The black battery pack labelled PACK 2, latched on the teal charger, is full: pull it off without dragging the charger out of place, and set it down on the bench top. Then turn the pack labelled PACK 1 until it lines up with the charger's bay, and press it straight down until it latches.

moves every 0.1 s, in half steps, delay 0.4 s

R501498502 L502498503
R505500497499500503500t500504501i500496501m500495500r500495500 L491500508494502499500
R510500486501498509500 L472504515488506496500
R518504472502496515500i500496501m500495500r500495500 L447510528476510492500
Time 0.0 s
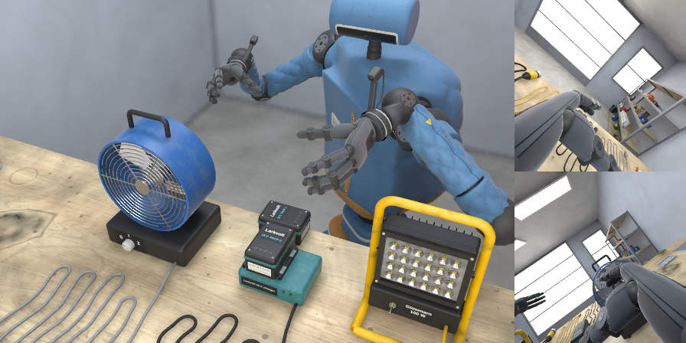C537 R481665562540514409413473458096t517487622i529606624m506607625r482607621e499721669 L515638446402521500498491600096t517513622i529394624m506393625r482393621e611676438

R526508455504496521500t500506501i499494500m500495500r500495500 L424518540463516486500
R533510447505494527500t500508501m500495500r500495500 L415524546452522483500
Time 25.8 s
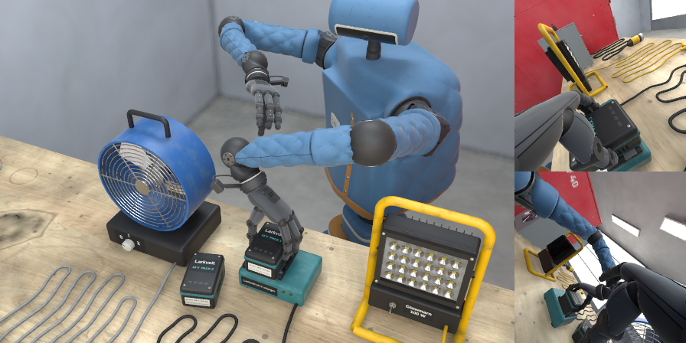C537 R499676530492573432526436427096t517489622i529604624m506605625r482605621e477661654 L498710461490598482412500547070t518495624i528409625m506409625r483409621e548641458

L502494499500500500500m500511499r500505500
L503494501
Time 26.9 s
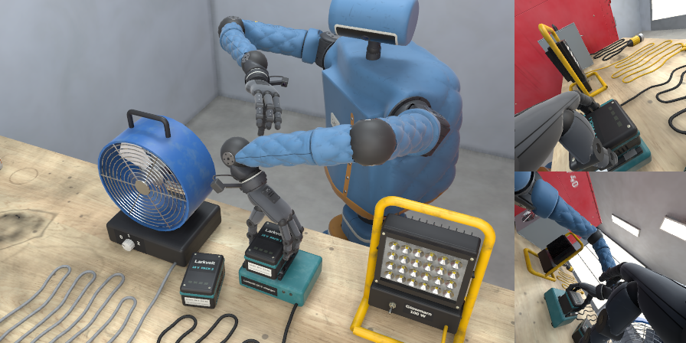C537 R499676530492573433526436427096t517489622i529604624m506605625r482605621e477661654 L498710461490598482412500547070t517495624i528409625m506409624r483409621e548640458

hold
hold
hold
Lt503465495
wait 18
L503494501
hold
hold
hold
hold
hold
hold
hold
hold
L503498501t502478499i499512501m500507500r500503500
Lt500496500i500502500m500501500r500501500
L501500502503500501500t500501500i500499500m500499500r500499500
L501500502t500501500i500498500m500498500r500498500
Lt500501500i500498500m500498500r500498500
Lt500502500i500498500m500497500r500497500
Lt500509500i501493500m500493500r499493500
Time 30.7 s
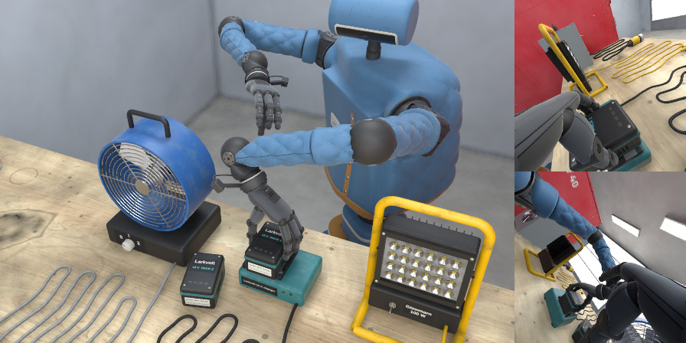C537 R499676530492573432526436427096t517489622i529604624m506605625r482605621e477661654 L498710461490598482412500547072t517497624i528408625m506408625r483408621e549640458

Lt500512499i501490499m500489500r499489500
Lt500511499i501492499m500490500r499493500
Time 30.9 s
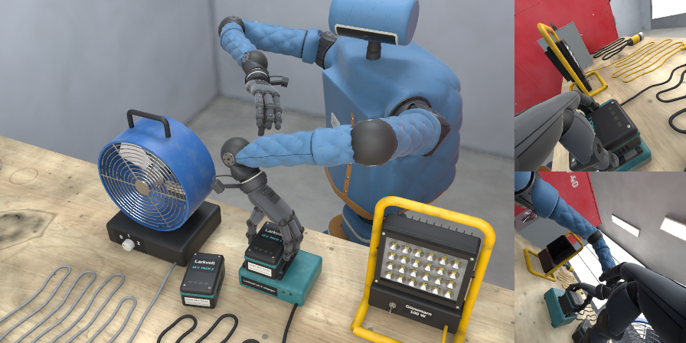C537 R499676530492573433526436427096t517489622i529604624m506605625r482605621e477661654 L498710461490598483411499547075t517498624i528406625m506406625r483407621e549640458

Li500496499m500495500r500495500
Li500499500
Lr500498500
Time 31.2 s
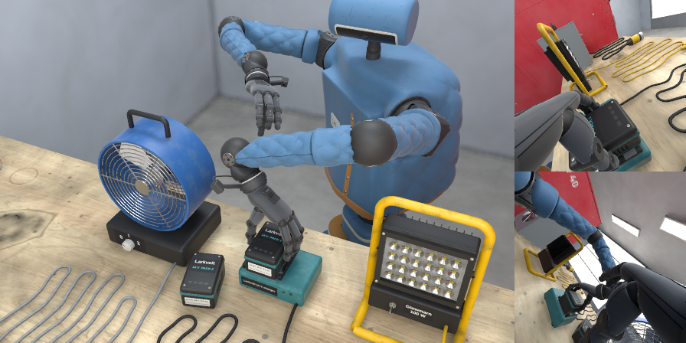C537 R499676530492573433526436427096t517489622i529604624m506605625r482605621e477661654 L498710461490598483412499547081t517501624i528403625m506404625r483404621e549640458

hold
hold
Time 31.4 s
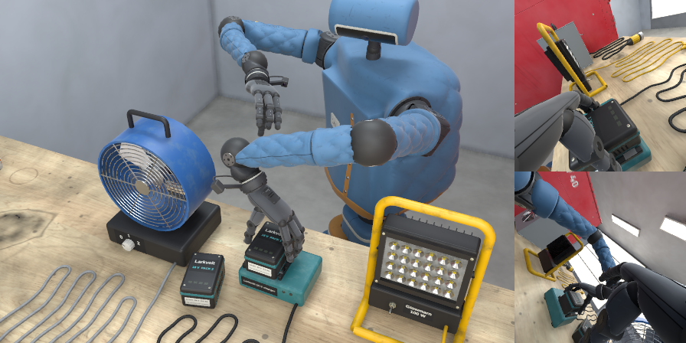C537 R499676530492573433526436427096t517489622i529604624m506605625r482605621e477661654 L498710461490598483412499547096t517509623i529396624m506396625r482397621e549640458

hold
hold
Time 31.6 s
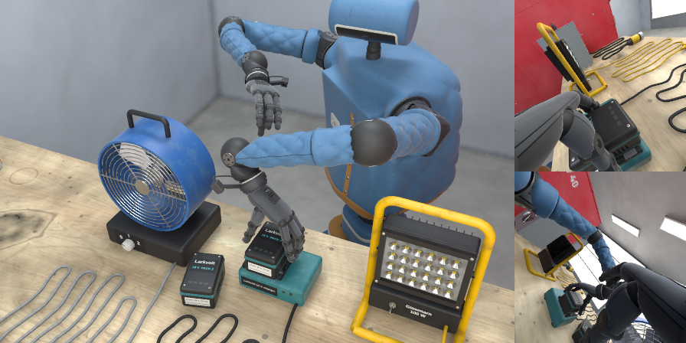C537 R499676530492573433526436427096t517489622i529604624m506605625r482605621e477661654 L498710461490598483412499547096t517512622i529395624m506395625r482395621e549640458

L503492501
L503484501
L504470502
L504452502
L511436503
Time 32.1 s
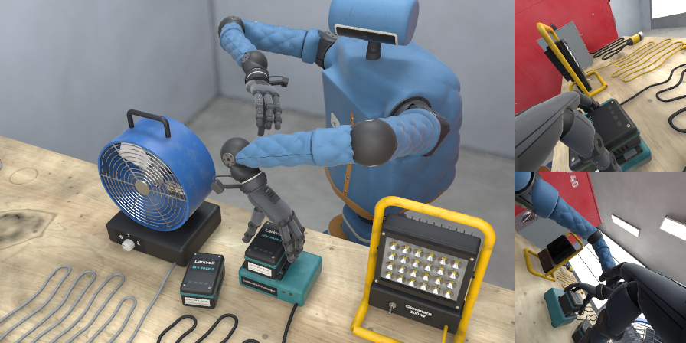C537 R499676530492573433526436427096t517489622i529604624m506605625r482605621e477661654 L498710461490598483412499547096t517512622i529395624m506395625r482395621e549640458

L526426505
L541424505
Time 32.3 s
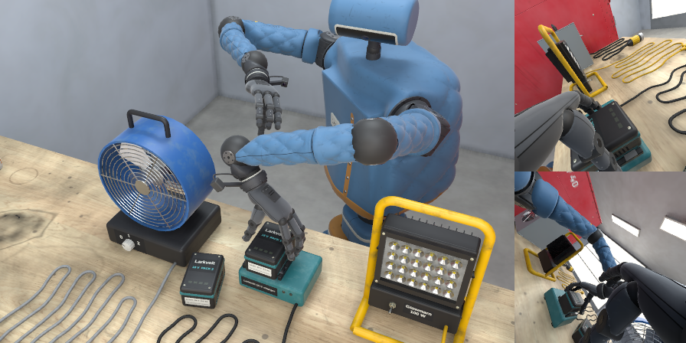C537 R499676530492573433526436427096t517489622i529604624m506605625r482605621e477661654 L498708461490598483412499547096t517512622i529395624m506395625r482395621e549640458

L549426507
L549436507e542458507
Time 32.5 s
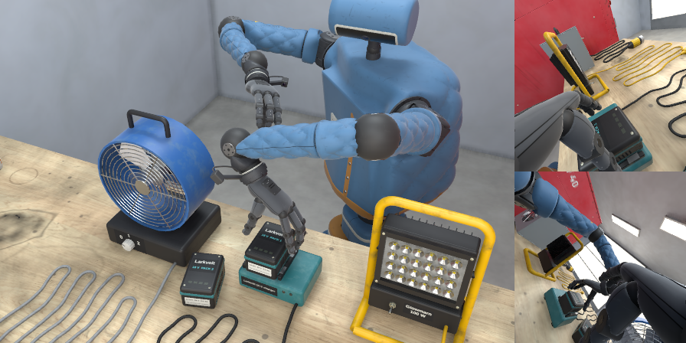C537 R499676530492573433526436427096t517489622i529604624m506605625r482605621e477661654 L499702461490598483412499547096t517512622i529395624m506395625r482395621e550637458

L538454504e531462511
L524472504e515478509
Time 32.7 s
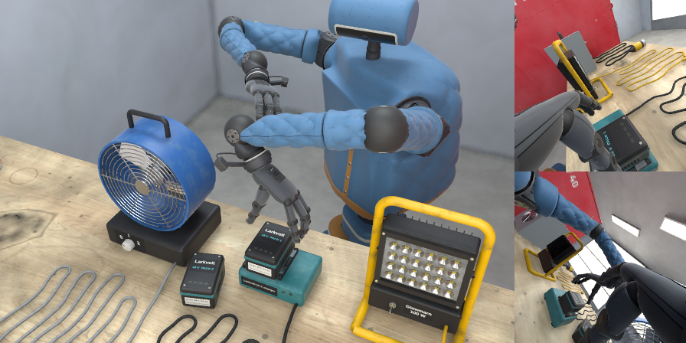C537 R499676530492573432526436427096t517489622i529604624m506605625r482605621e477661654 L502694461490598483412499547096t517512622i529395624m506395625r482395621e554634458

L511488503
hold
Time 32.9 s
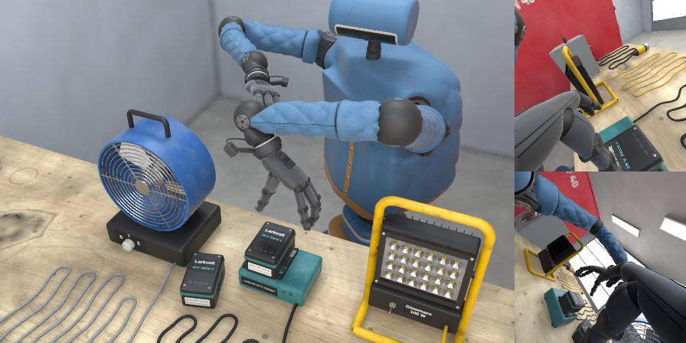C537 R499676530492573432526436427096t517489622i529604624m506605625r482605621e477661654 L507686462490598483412499547096t517512622i529395624m506395625r482395621e559630458

L501496502
hold
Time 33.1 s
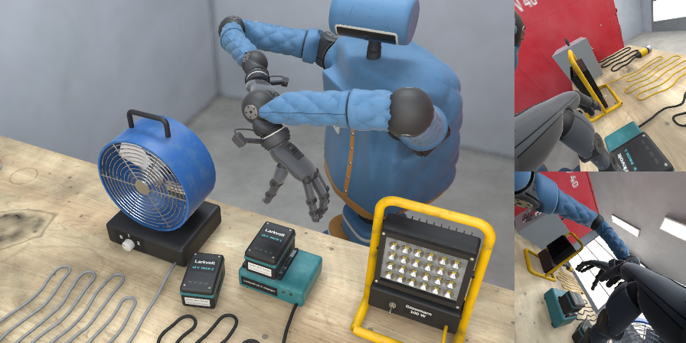C537 R500676530492573432526436428096t517489622i529604624m506605625r482605621e477661654 L511682462490598483412499547096t517512622i529395624m506395625r482395621e564625459

hold
hold
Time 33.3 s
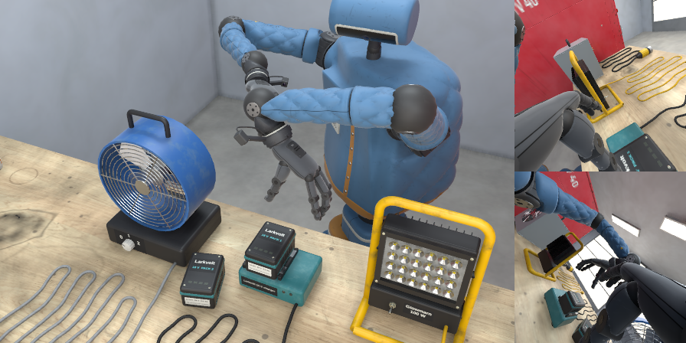C537 R499676530492573433526436427096t517489622i529604624m506605625r482605621e477661654 L512682462490598483412499547096t517512622i529395624m506395625r482395621e565624459

hold
hold
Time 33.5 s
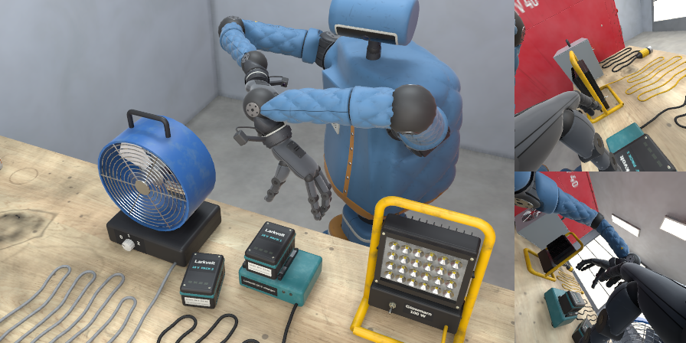C537 R499676530492573433526436427096t517489622i529604624m506605625r482605621e477661654 L512681462490598483412499547096t517512622i529395624m506395625r482395621e565624459

hold
hold
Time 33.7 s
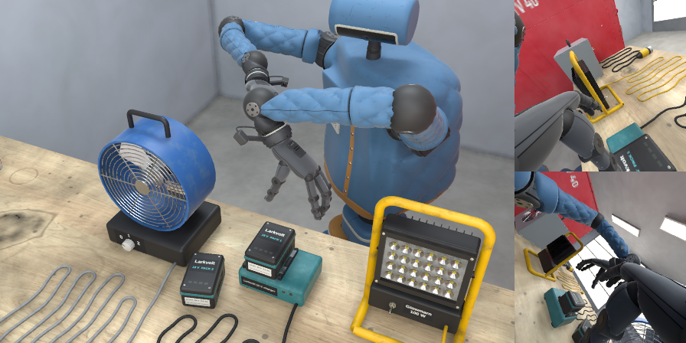C537 R499676530492573433526436427096t517489622i529604624m506605625r482605621e477661654 L512681462490598483412499547096t517512622i529395624m506395625r482395621e565624459

hold
hold
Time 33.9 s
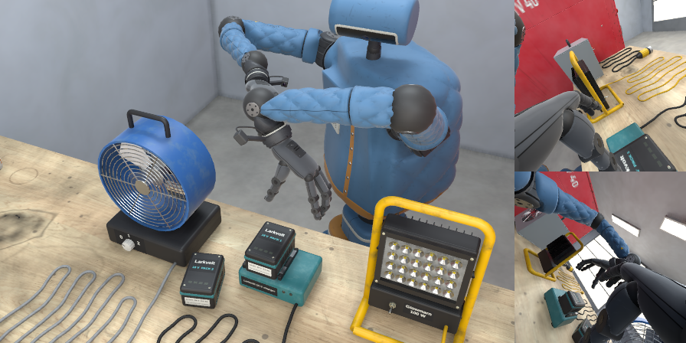C537 R499676530492573433526436427096t517489622i529604624m506605625r482605621e477661654 L512681462490598483412499547096t517512622i529395624m506395625r482395621e565624459

hold
hold
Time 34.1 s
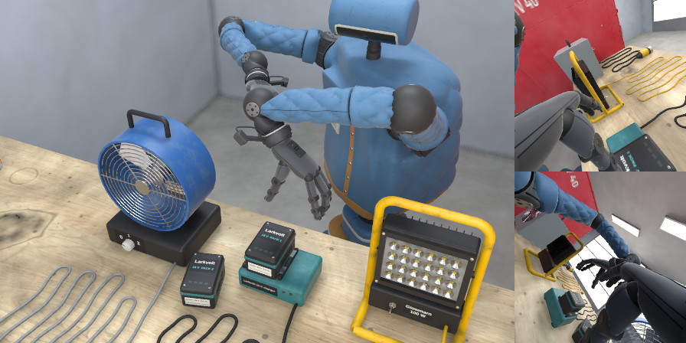C537 R499676530492573433526436427096t517489622i529604624m506605625r482605621e477661654 L512681462490598483412499547096t517512622i529395624m506395625r482395621e565624459

done
